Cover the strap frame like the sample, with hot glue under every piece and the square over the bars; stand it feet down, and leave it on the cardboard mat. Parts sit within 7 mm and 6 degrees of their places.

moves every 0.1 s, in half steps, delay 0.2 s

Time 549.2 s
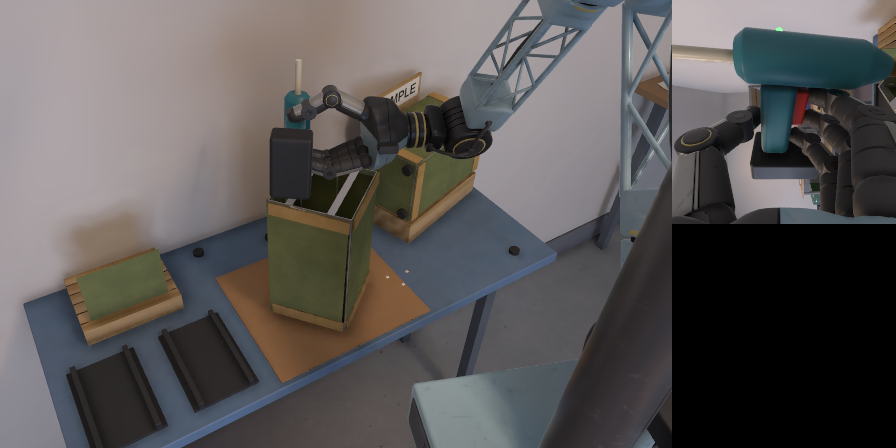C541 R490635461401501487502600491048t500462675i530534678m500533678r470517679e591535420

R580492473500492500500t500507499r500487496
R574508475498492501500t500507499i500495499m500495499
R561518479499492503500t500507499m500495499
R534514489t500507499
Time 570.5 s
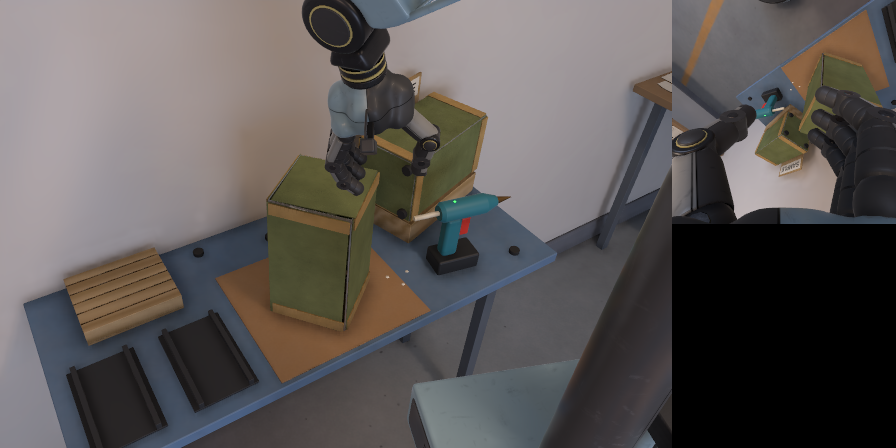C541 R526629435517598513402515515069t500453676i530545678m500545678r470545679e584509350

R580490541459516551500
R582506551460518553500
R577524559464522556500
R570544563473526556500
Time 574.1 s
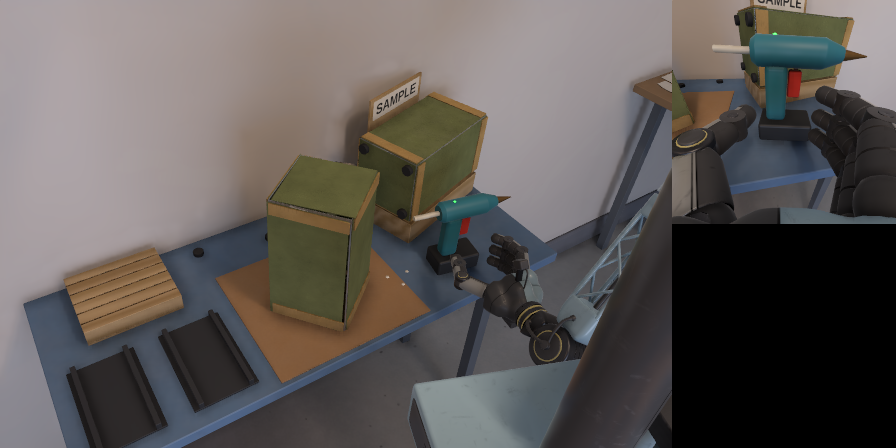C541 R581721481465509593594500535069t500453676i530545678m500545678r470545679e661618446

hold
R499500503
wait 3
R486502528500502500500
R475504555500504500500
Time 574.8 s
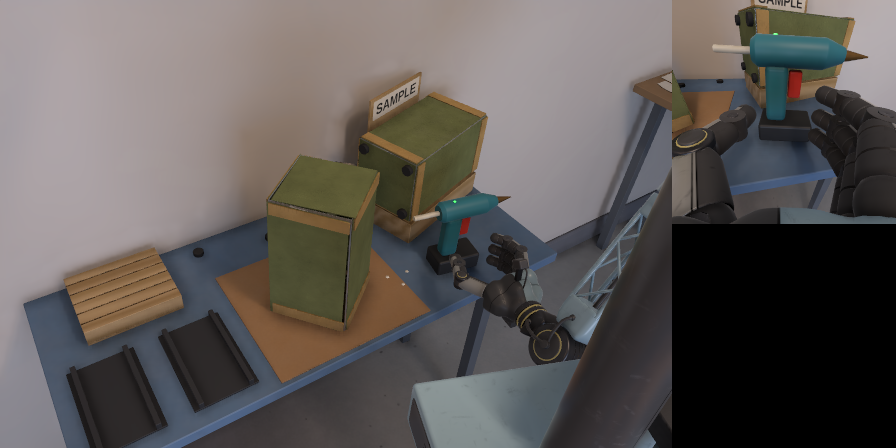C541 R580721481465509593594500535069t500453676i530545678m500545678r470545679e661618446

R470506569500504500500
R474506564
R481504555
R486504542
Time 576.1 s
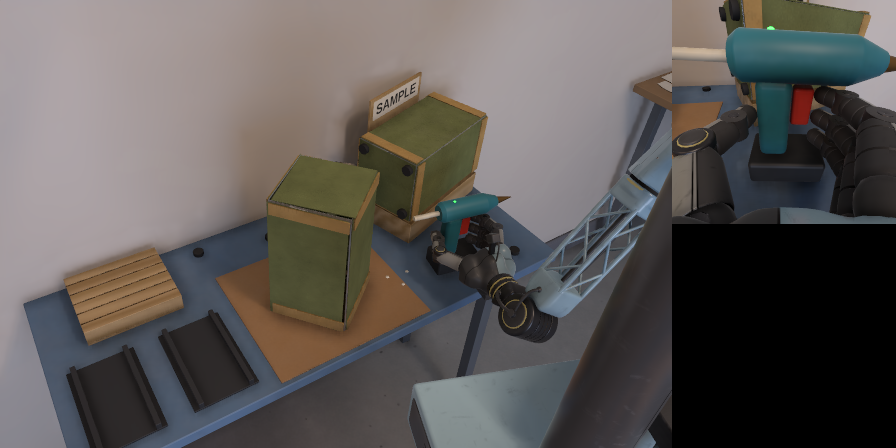C541 R572723501467508594594500533062t500456676i530542678m500542678r470541679e652617452

Rt500501500i500495500m500494500r500494500
Ri500500499m500500499r500494500
Rt500500499r500494499
Rr500494499
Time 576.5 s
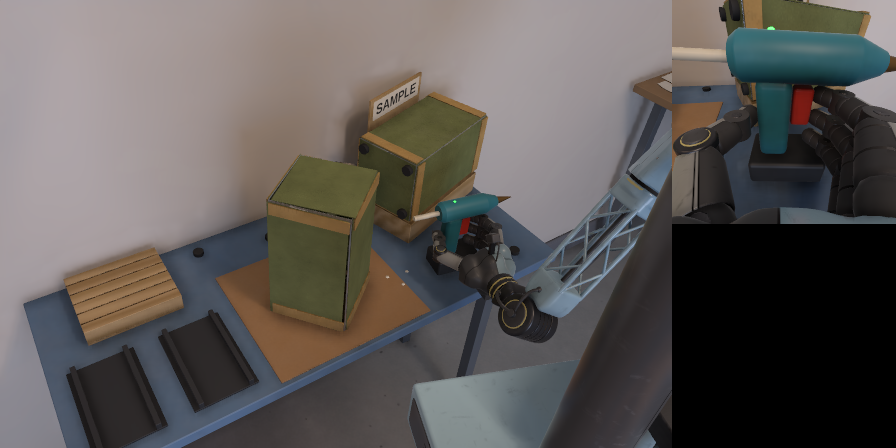C541 R573723501467508594594500533059t500457677i530539678m500539679r470536679e653617452

Rr500494499
Rr500495500
Ri500500501r500495500
Rr500496500
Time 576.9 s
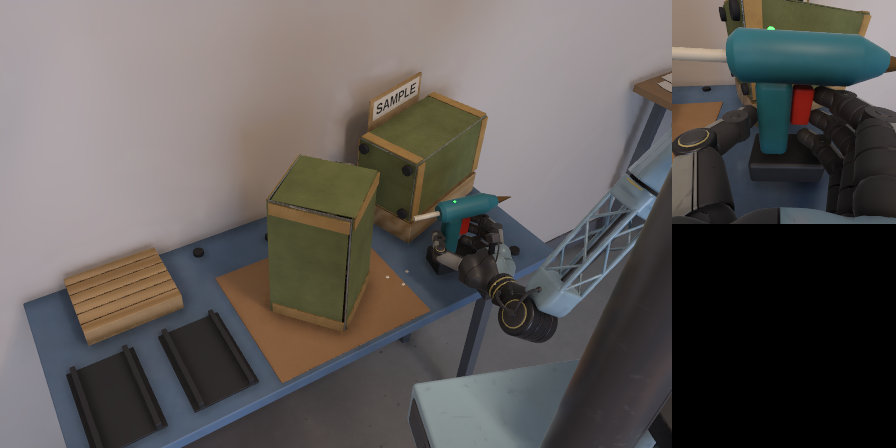C541 R572723501467508594594500533061t500457676i530541678m500541678r470529678e652617452

Rr500495500
Rr500495500
hold
Rr500495500
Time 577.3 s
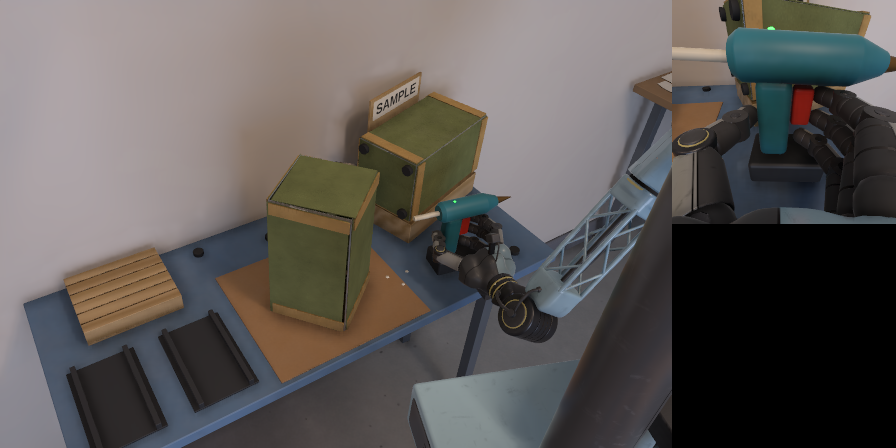C541 R572723501467508594594500533061t500457676i530541678m500541678r470523678e652617452

Rr500495500
hold
Rr500495500
Rr500495500
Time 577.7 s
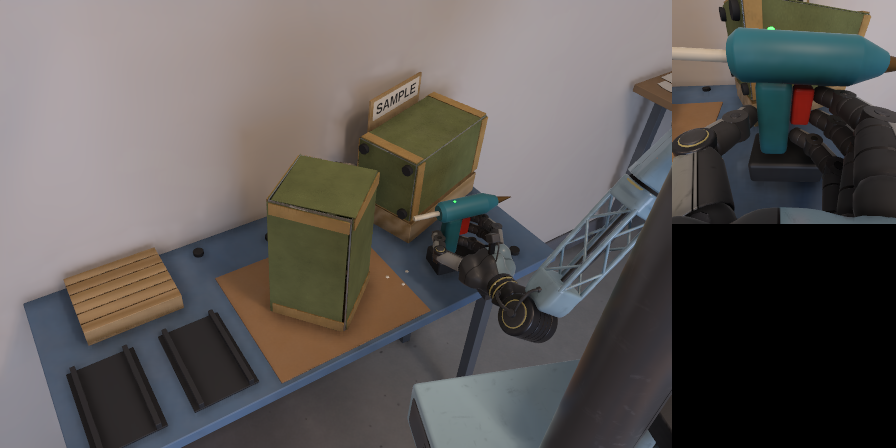C541 R572723501467508594594500533061t500457676i530541678m500541678r470517678e652617452

Rr500499500
Rt500504499i500497499m500499500r500499499
Rt500508499i500496499m500497500r500498498
Rt500511498i500494499m500495500r500496498
hold
Ri500494499r500495498
Rm500495499r500494498
hold
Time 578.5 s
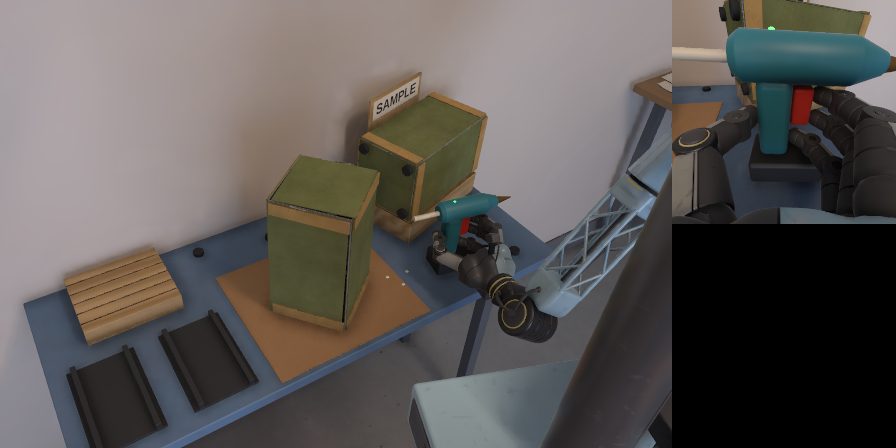C541 R572723501467508594594500533057t500459675i530539678m500539678r470516678e652617452

R500496500
R500484500
R502470499500496500500
R504464500506478499500e470434502
R508464499514456498500e449420510
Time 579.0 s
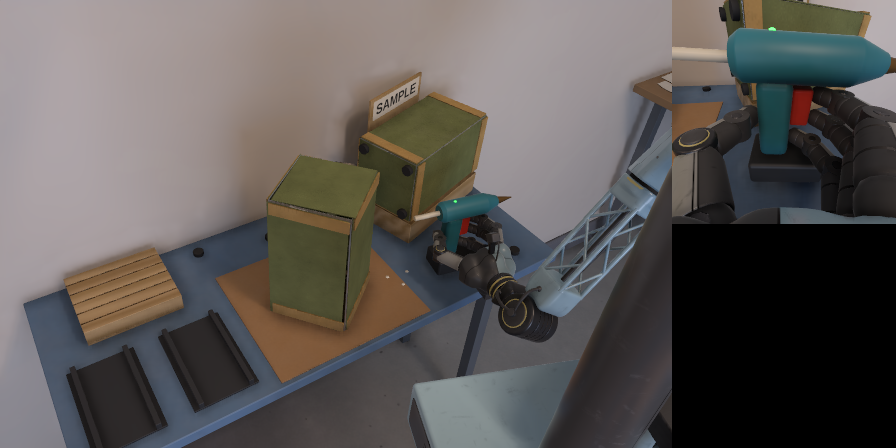C541 R572721501467509594594500533056t500459675i530538678m500538678r470515678e653614451

R510460498514444498500e466424498
R518458492511442495500
R522450486504440494500
R520440480496436491500
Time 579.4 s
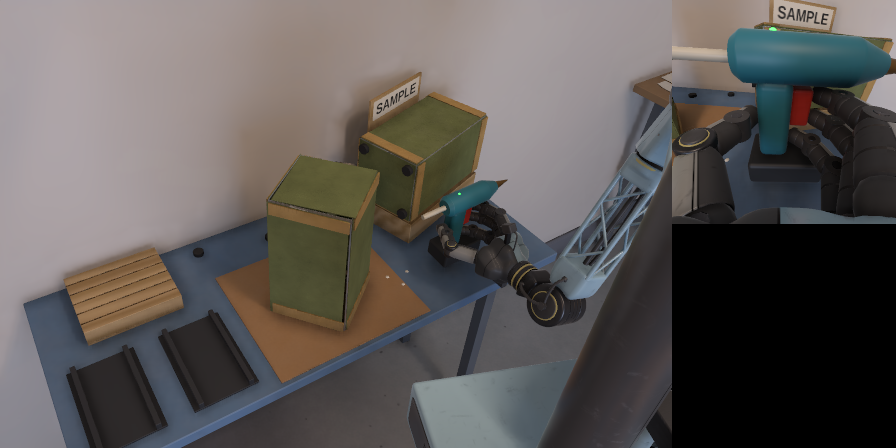C541 R573714501443503582582496557056t500459675i530538678m500538677r470515678e646602451

R514426474487440491500e487392456
R511414466478448490500e499388439
R502406462471454489500e495384430
R487400457466462489500e494388424
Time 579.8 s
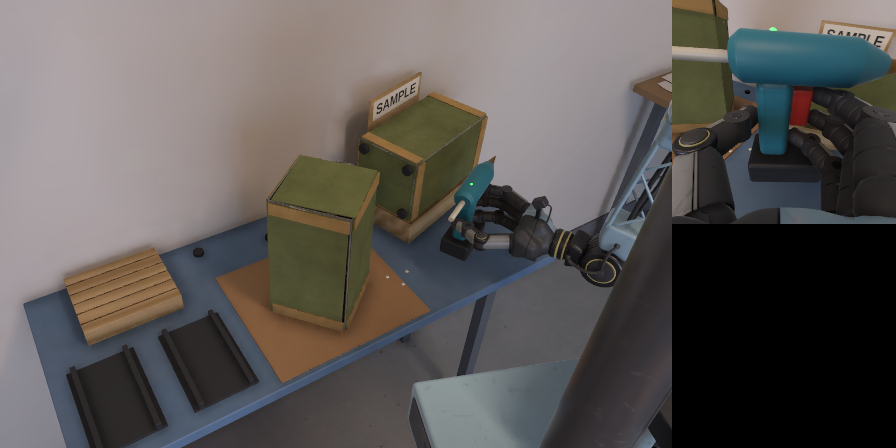C541 R577700495412510546546496589056t500459675i530538678m500538677r470515678e644576441

R476398456462468489500e496398418
R464394455459474492500e498408418
R453394455457480493500e473414431
R437394454454484495500e438416445
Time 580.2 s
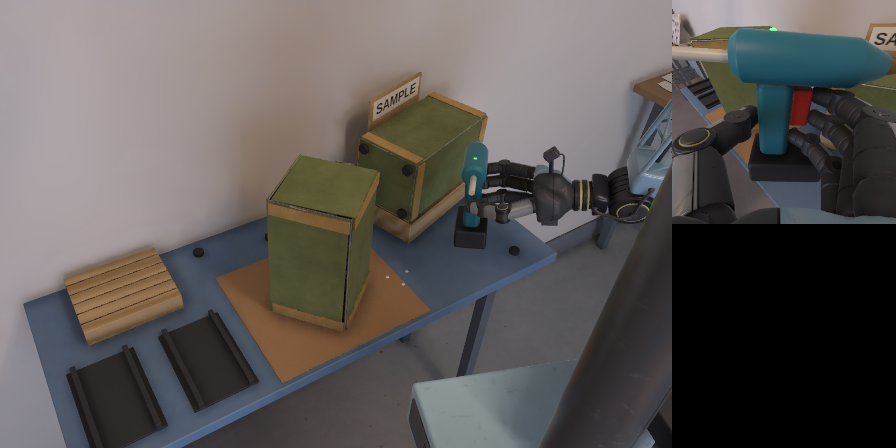C541 R574680485405525517522518596056t500459675i530538678m500538677r470515678e643554424

R427396454452486495500
R416400455450490496500
R409404458449494499500
R400414459450496501500
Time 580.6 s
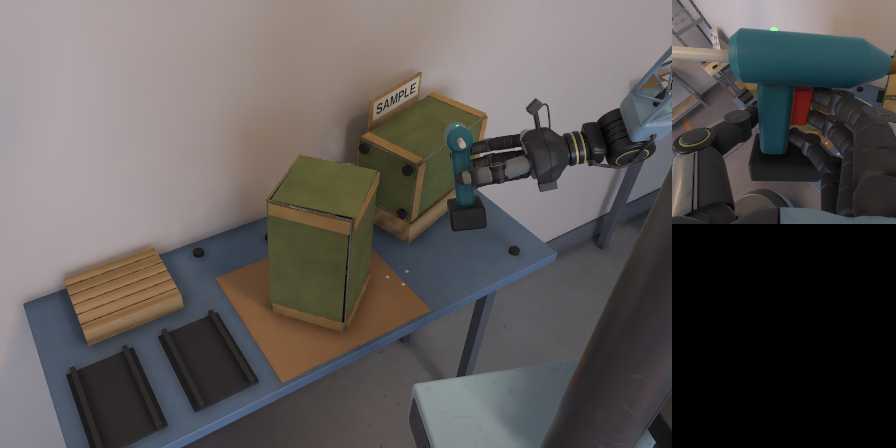C541 R560658475405532497514549586055t500460675i530538678m500538677r470516678e628537413

R398422463451498503500
R392430465451500504500
R388436465451502504500
R382448468452504506500
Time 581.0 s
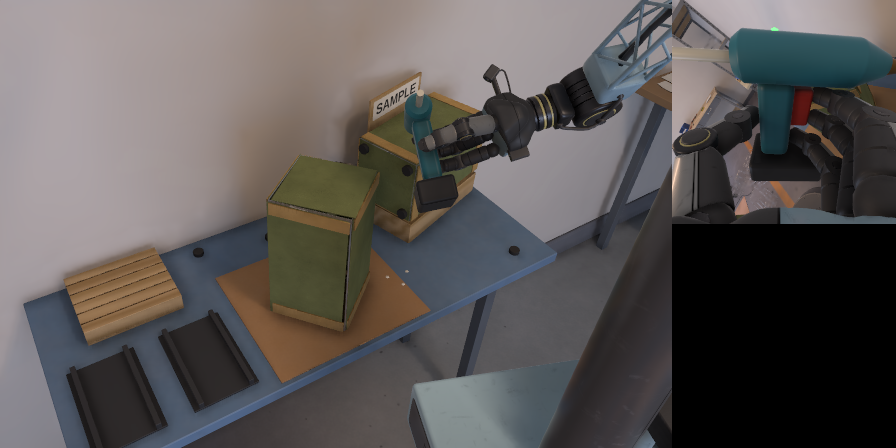C541 R541642467406530485513574565055t500460675i530538678m500538678r470517678e617530407

R379456469453506508500
R376468473454508510500r500492498
R372478474456510509500
R378492478458512510500
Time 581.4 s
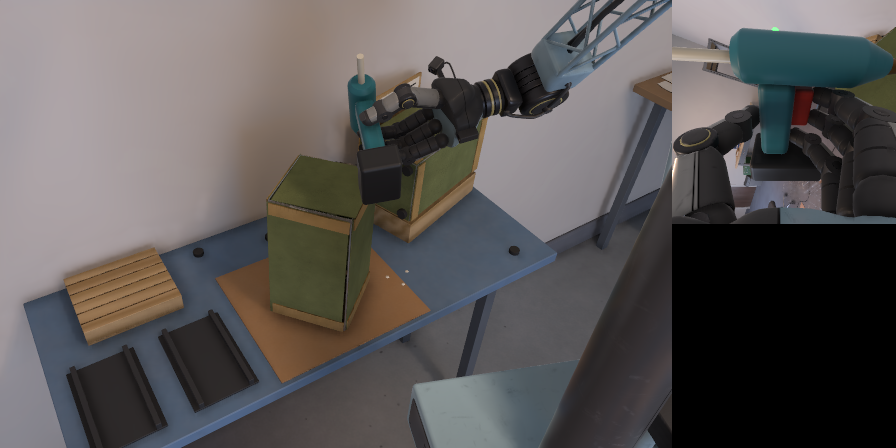C541 R516630460405520478511593535055t500461675i530539678m500538678r470517678e607527406

R391504481461514511500t500507499r500491496
R415518488469516510500
R439526492477516508500
R469520494485510507500
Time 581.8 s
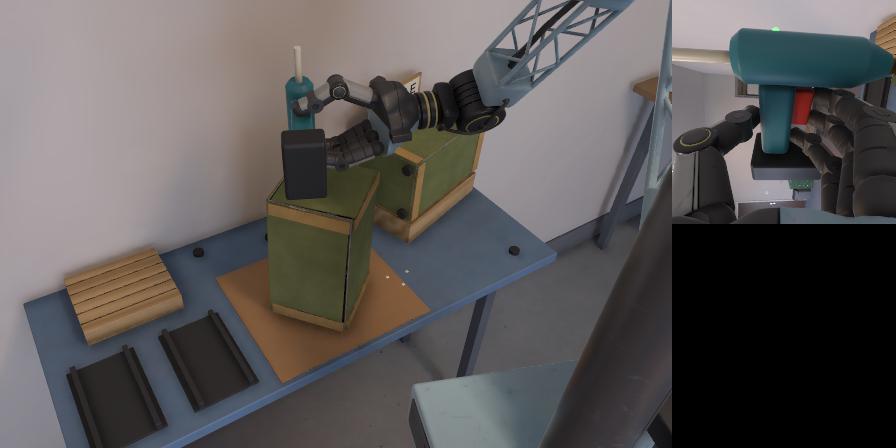C541 R487628454402505482505600500054t500461675i530539678m500539678r470517678e599532416

R491508500
hold
hold
hold
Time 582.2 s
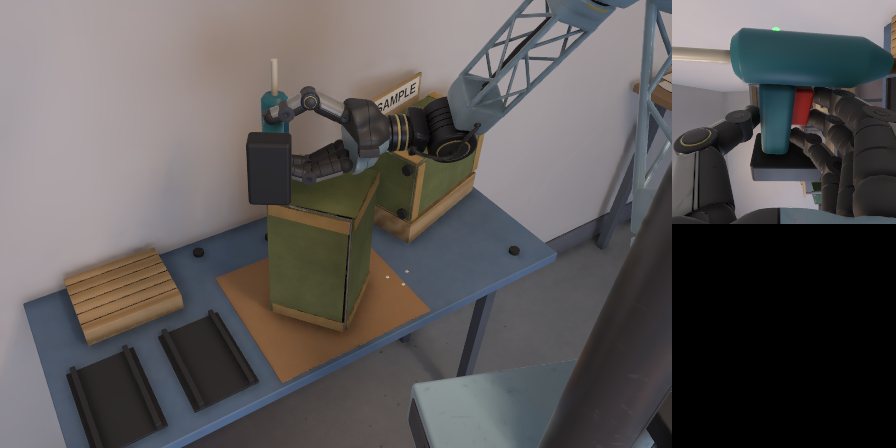C541 R480632454401500487501600491054t500461675i530539678m500539678r470517678e598535420

hold
hold
R502498499
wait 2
R504510500
R506520504t500513497i500491499m500492499r500487496
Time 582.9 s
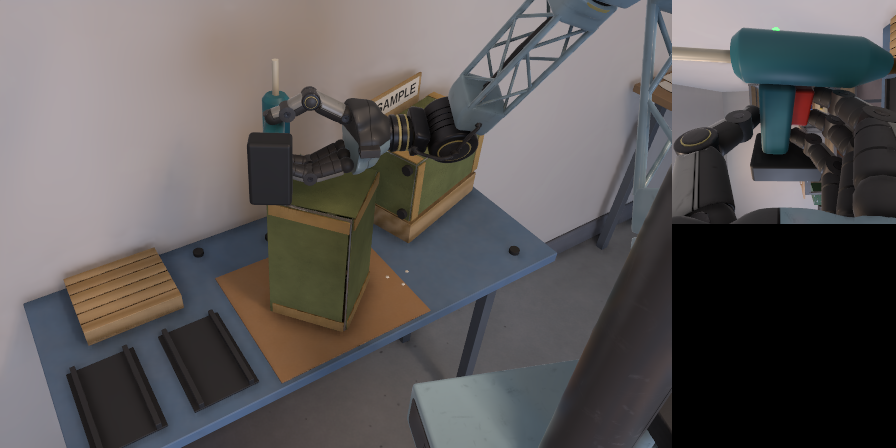C541 R481632454401501487502600492054t500461675i530539678m500539678r470517678e598535420

R512516521t500523494i500486498m500487498r500482494
R513504534t500524493m500486497r500482493
R510498526t500524493i500485497m500485497r500477491
Rm500487497
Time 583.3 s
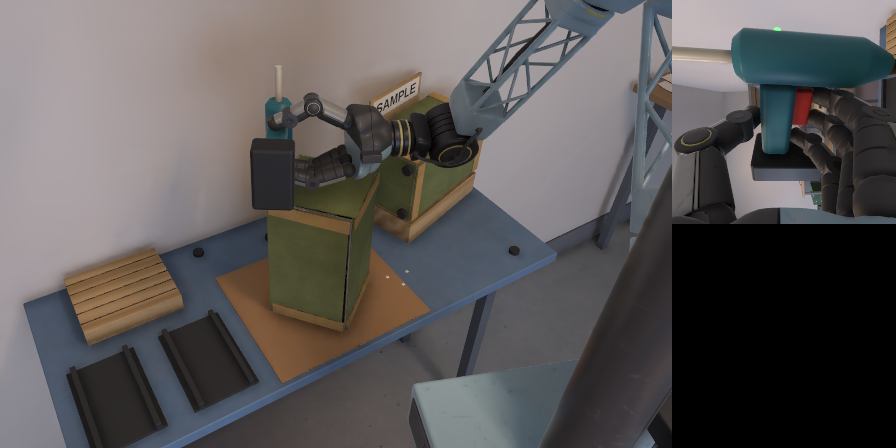C541 R482635457401501487502600492049t500464675i530536678m500536678r470519679e599538424

Rm500489497r500476490
Ri500489498r500475490
hold
hold
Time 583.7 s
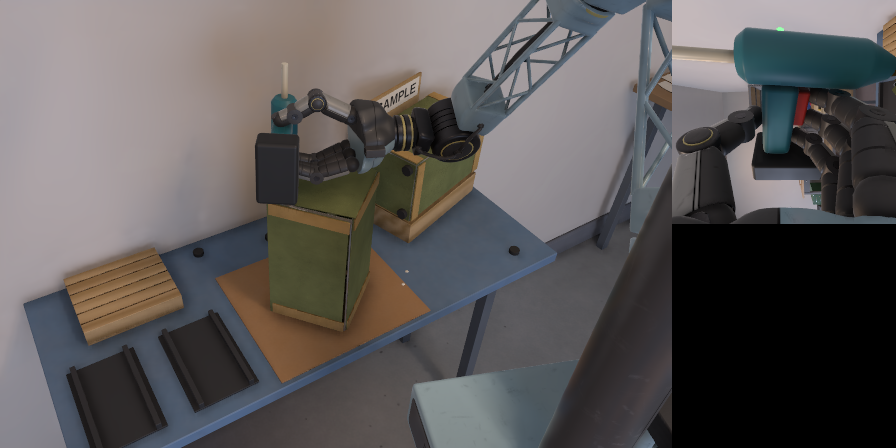C541 R483635459401501487502600492046t500464675i530534677m500533677r470519679e600539424

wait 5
R499494498t500518495i500493498m500493498r500482493
R499490498t500514497i500494499m500495499r500483494
R502478499t500512498i500496500m500496499r500485495
R507466501502502499500t500510498
R528458509514508498500t500509498i500495499m500495498r500486495
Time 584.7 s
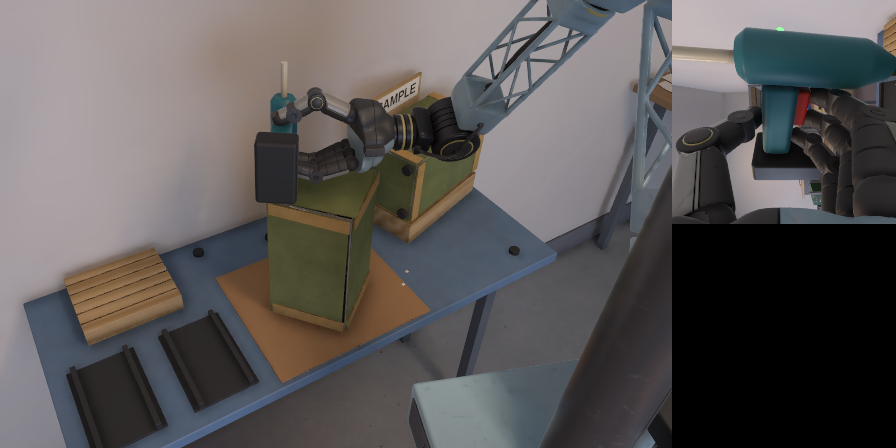C541 R483634459401501487502600492048t500464675i530535678m500535678r470519679e599537422

R556456521529512496500t500509498m500494499r500485495
R588460535535514495500t500508499m500494499
R613466546540516495500m500494499
R633486556544520495500i500494499
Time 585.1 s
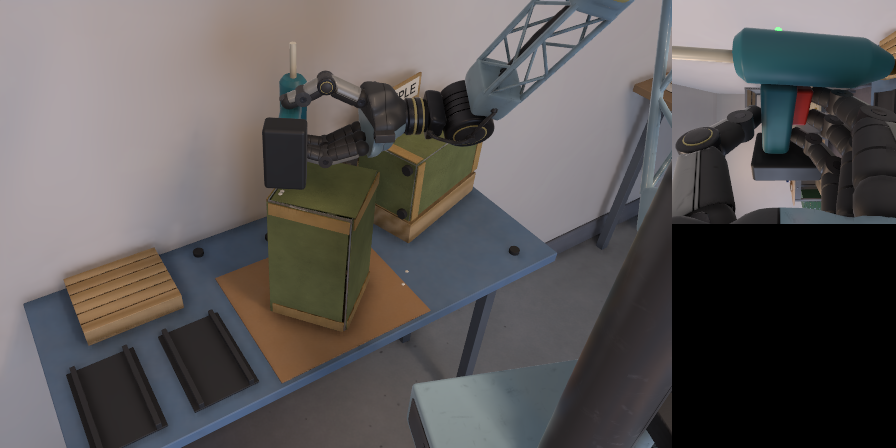C541 R491626462400504494504600506051t500463675i530537678m500537678r470518679e602528409

R642506561546522495500t500509498
R645532564547524492500t500509498m500495499
R641552564548526489500
R633574561550528489500i500495499r500487495
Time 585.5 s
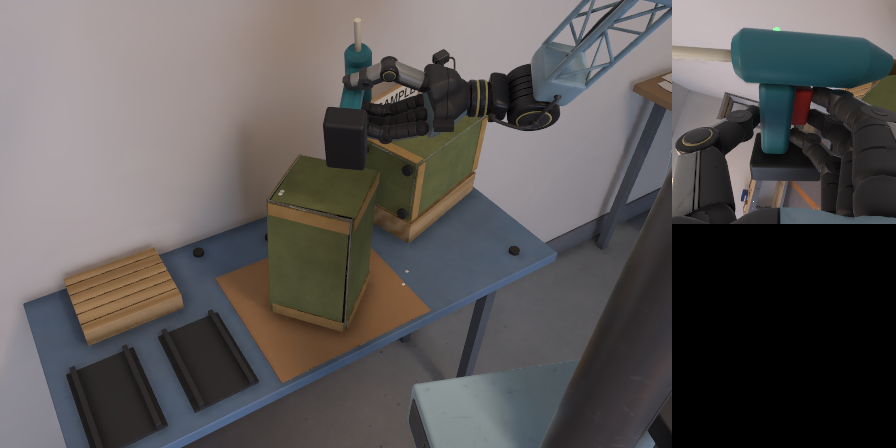C541 R520625475401508512512592537053t500461676i530537678m500537678r470517679e611526402

R624592556549530487500
R605604549544532485500
R589608541540532482500
R571610531537532481500
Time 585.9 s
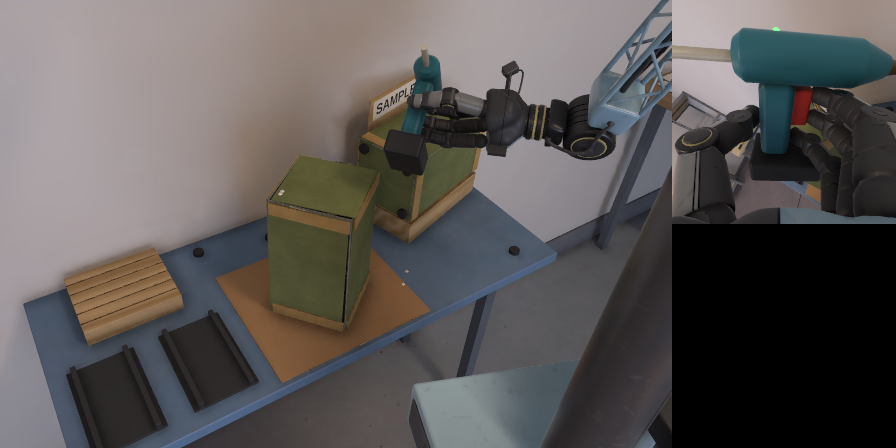C541 R548642488407508536531571563053t500461676i530538678m500537678r470516678e624535412

R560614526535532480500
R549614522530532480500
R536610517526532480500
R525608511523532479500
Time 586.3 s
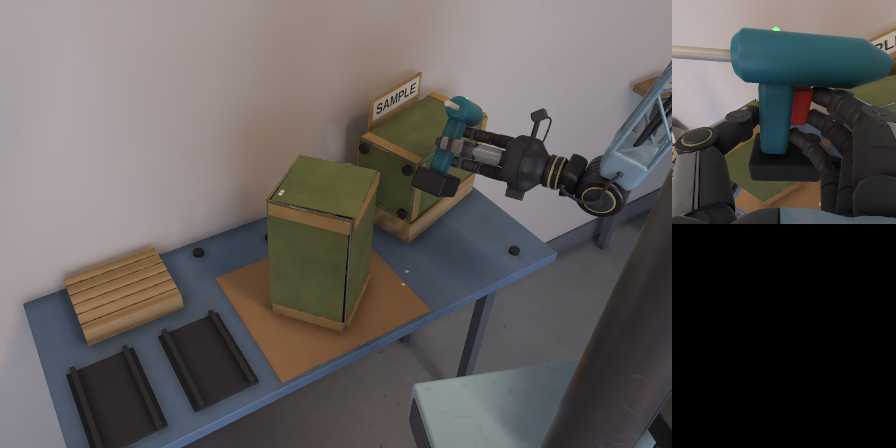C541 R564666496419507559555546570054t500461676i530538678m500537678r470516678e635552427

R514606507521532478500
R505602502518534477500e490604575
R497598497516534477500
R488594492513534476500
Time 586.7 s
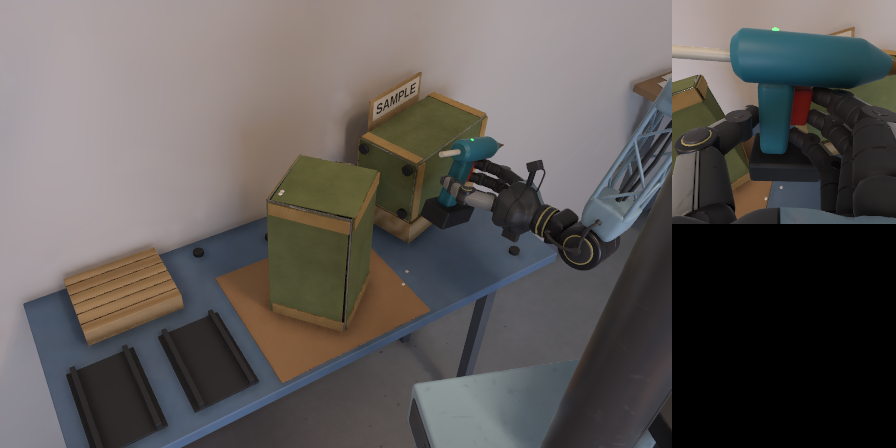C541 R570689499436507577576524561054t500460676i530538678m500537678r470516678e638574443

R482588490510534478500r500490496
R480574489507528481500
R480560489502520486500
R488550492501510493500
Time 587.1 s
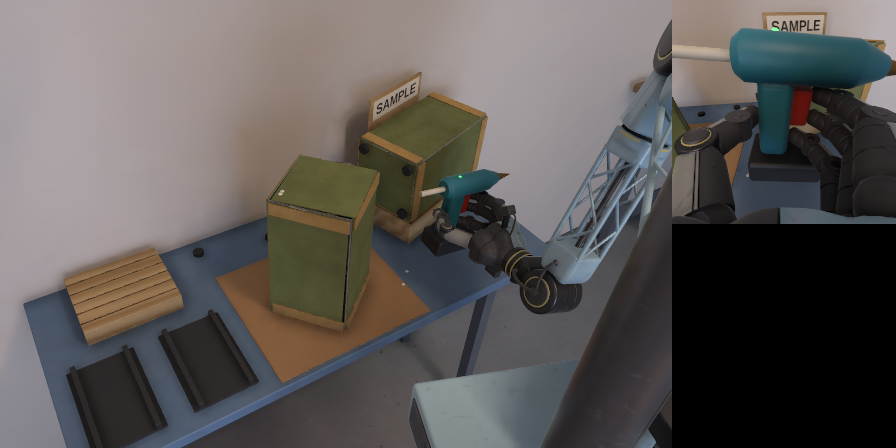C541 R568709498458508591591505541054t500460676i530538678m500537678r470515678e632597456

R494542496
R498532501
R500526500t500508499i500496500m500497500r500493498
R501516497t500503500i500499500m500499500r500497499
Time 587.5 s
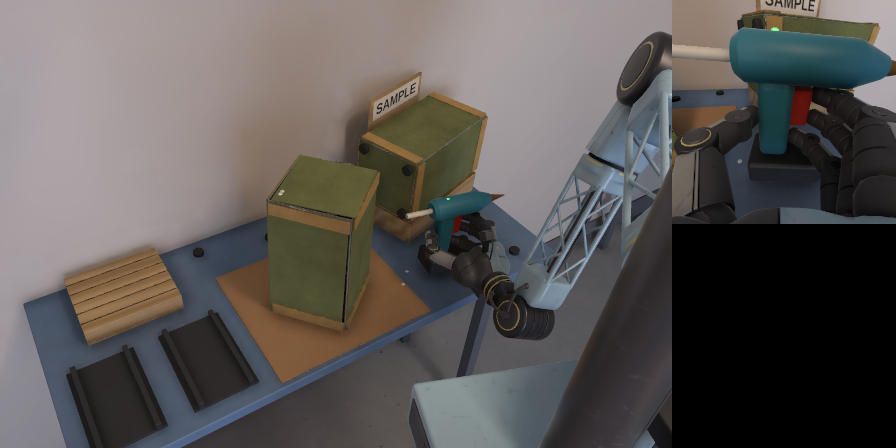C541 R567720497465508593594500535054t500460676i530538678m500537678r470515678e629609460

R502506499t500499500i500501500m500501500r500501500
hold
R500502500i500501500r500502500
Rt500501500m500501500
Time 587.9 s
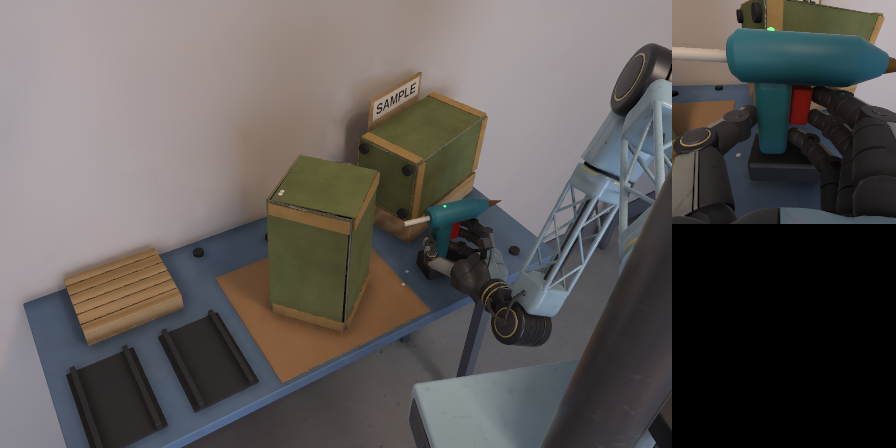C541 R567723497465508593593500536059t500456677i530539679m500539678r470516678e629611461

Rt500499500i500503500m500502500r500503500
Rt500494500i500507500m500507500r500508500
Rt500490499i500509500m500510500r500515500
Rr500518500
R502502499t500496500i500503500m500504500r500517500
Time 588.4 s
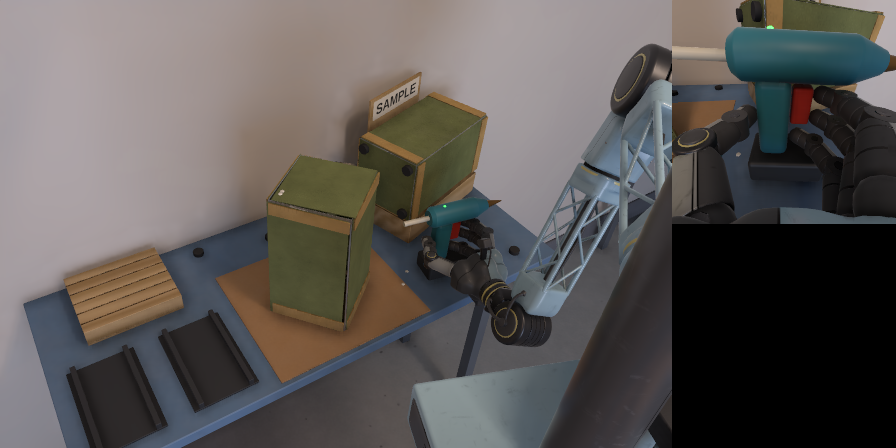C541 R567723497465509593593500536066t500454676i530544679m500543678r470521678e629611461

R504504498t500500499i500500499m500499500r500514500
R505504496t500502500i500498500r500512500e512512497
R505502491t500503500m500498500e525512493
R509502476i500499500e543520487
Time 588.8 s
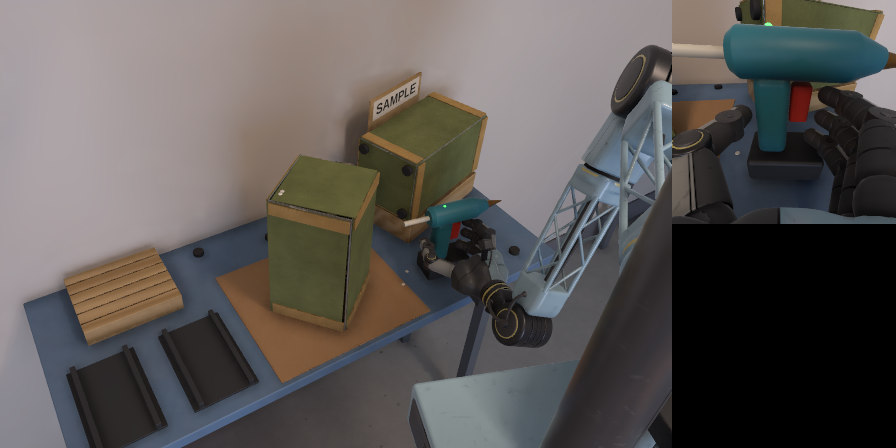C541 R567723497465509593593500535077t500448676i530548678m500548678r470541678e629611461

R515500456m500499500e560524482
R522496437500500500500e575534473
R526492422e567530474
R524484432496490500500t500503500i500496500m500497500r500496500e558492469
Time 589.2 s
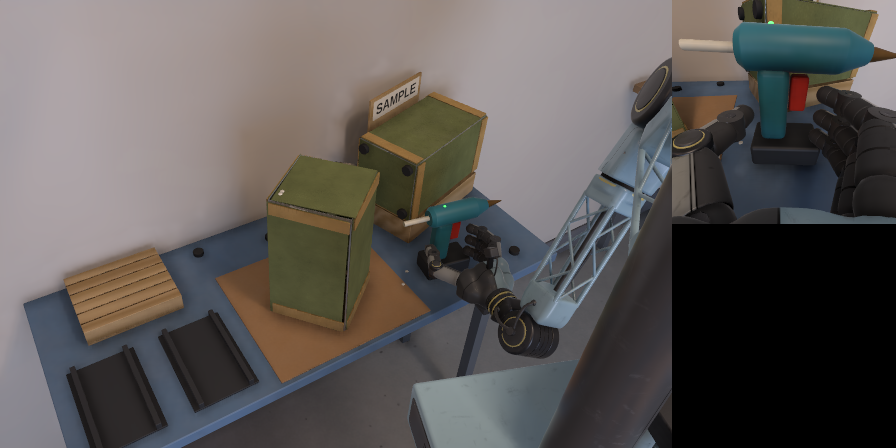C541 R571724488465509593594500535073t500451676i530546678m500547678r470546678e642617457

R513474461487470501500t500507500i500493500m500493500r500493500e565428451
R510468482479456503500t500510500i500490500m500490500r500490500e575382429
R509466487478450501500t500512500i500489500m500489500r500489500e574374416
R510462484483448501500t500512500i500488500m500488500r500488500e550382422
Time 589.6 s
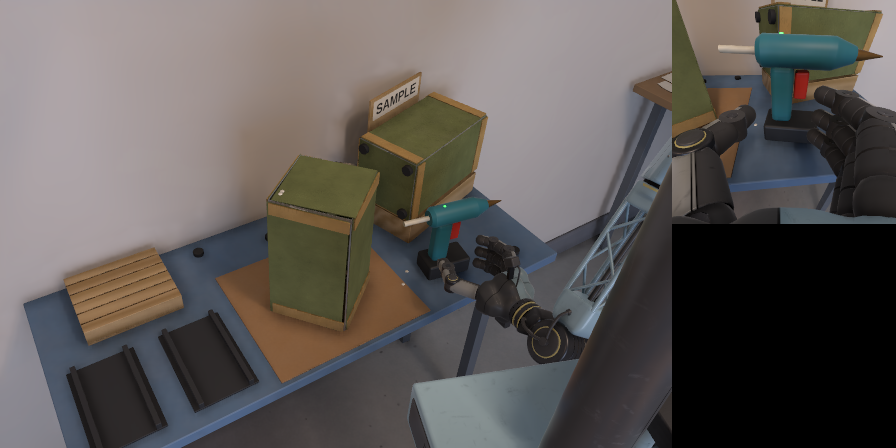C541 R573720478453514587588503547066t500454676i530542678m500543678r470542678e652613451

R513462481485446500500t500502500i500499500m500499500r500499500e511388442
R513462481487446499500t500501500i500499500m500499500r500499500
R514460483494446501500t500502500i500498500m500498500r500498500
R516462482498446501500t500501500i500499500m500499500r500499500
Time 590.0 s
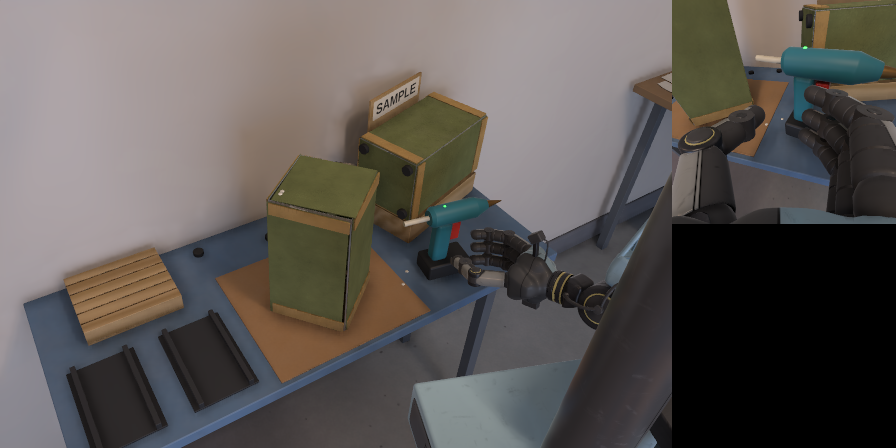C541 R575712474425523562565511575047t500464676i530533678m500534678r470533678e663589436

R518462481501448502500t500504499i500498499m500498499r500498499
R518460481503446503500t500503500i500497500m500498500r500497500
R522456481511440504500t500501500i500499500m500499500r500499500
R529456481515434504500
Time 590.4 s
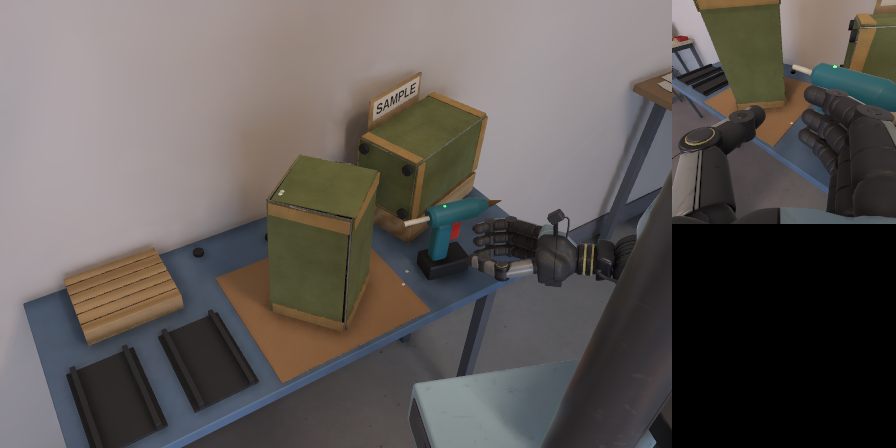C541 R578702468406522525528512595043t500466676i530531678m500532678r470531678e656574432

R534456483522428505500t500501500r500499500e462496524
R538456487531422506500t500503500i500498500m500498500r500498500e460504527
R542462496538420507500t500501500i500499500m500499500r500499500e462508528
R546468504540420506500t500501500
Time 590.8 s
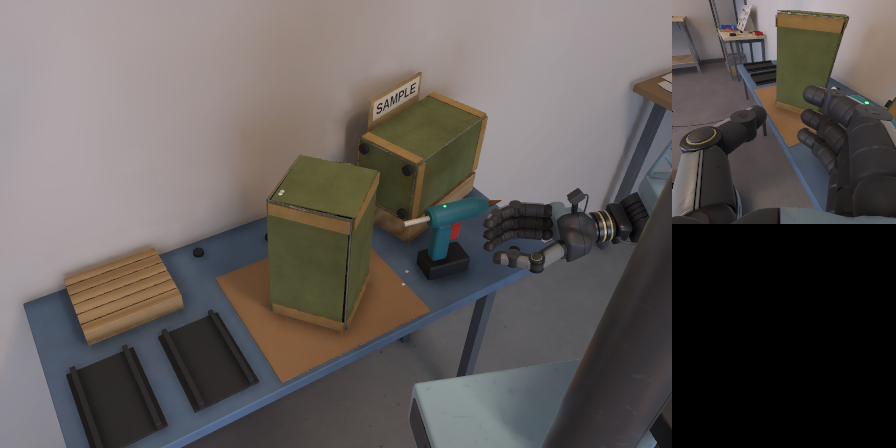C541 R584694463403519485485499599042t500467676i530530678m500531678r470530678e651572434

R546476514544422504500t500501500m500499500
R544482524548424505500
R540490535550426504500
R539498544550426504500
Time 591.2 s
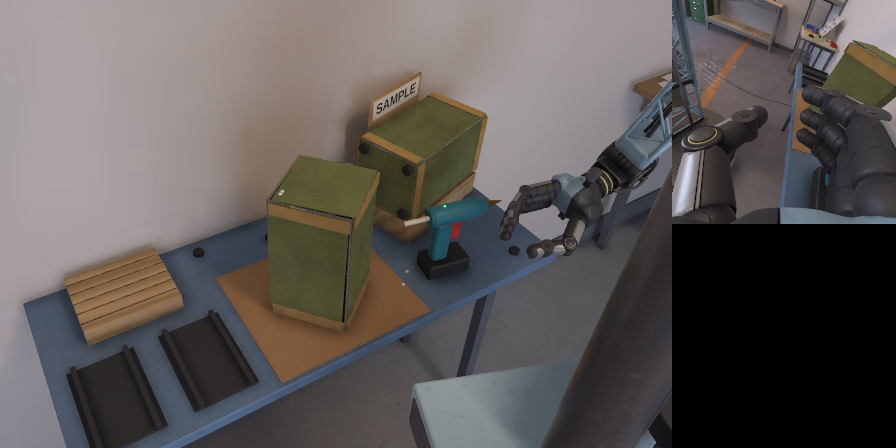C541 R595688463424528442435469570039t500468676i530529678m500530678r470529678e644572439

R535506552552428503500
R532514562554428502500
R529522570555428499500e447480509
R525530579555430499500e450476505
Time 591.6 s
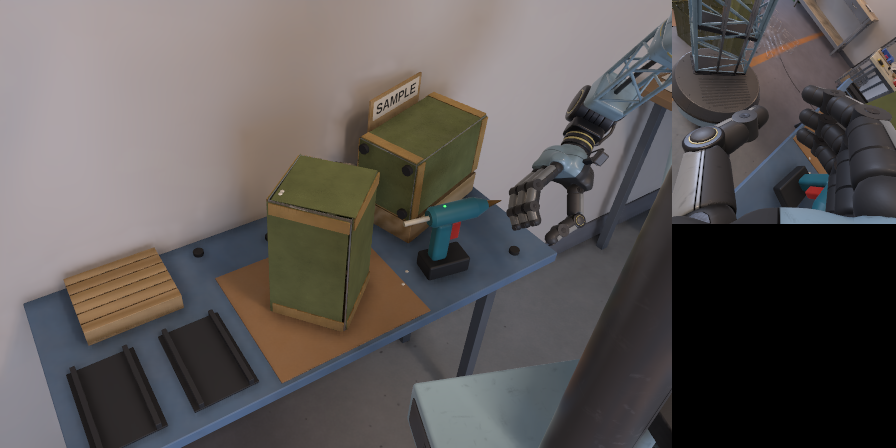C541 R605690474463555425414450505038t500469676i530529678m500529678r470529678e634570442

R519538586555430501500e459476501
R515548592558430502500e468478497
R511562596560432506500e478482495
R503572595561432508500e490486493
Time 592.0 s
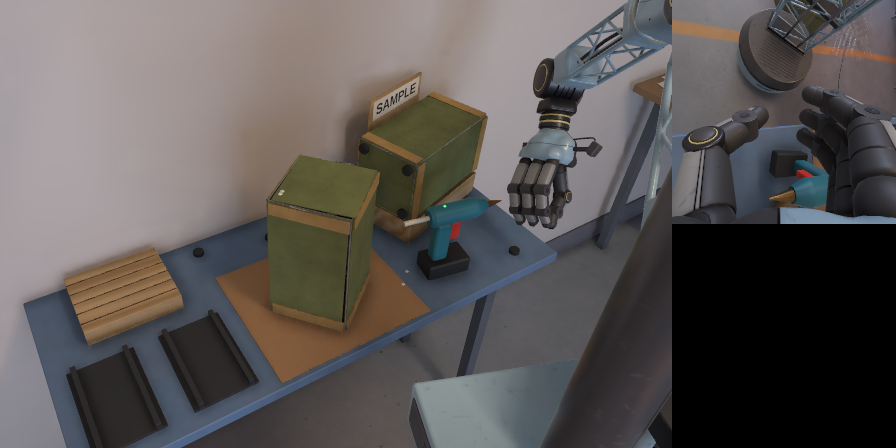C541 R610697489493579439425456451037t500469676i530529678m500529678r470529678e627568444

R500580583560438510500
R498586569555444515500
R497580547547454516500
R497570528538464516500
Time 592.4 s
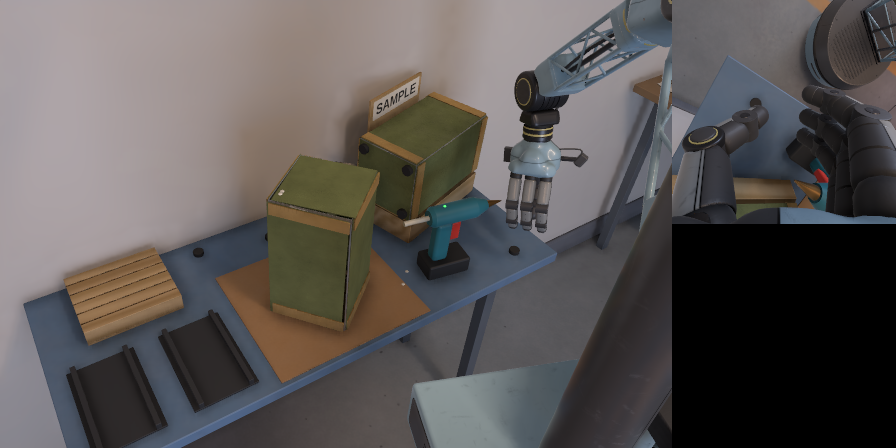C541 R612714508507597477460481410037t500469676i530529678m500529678r470529678e626566443

R497542512525478511500
R498514505511492506500
R495500504
hold
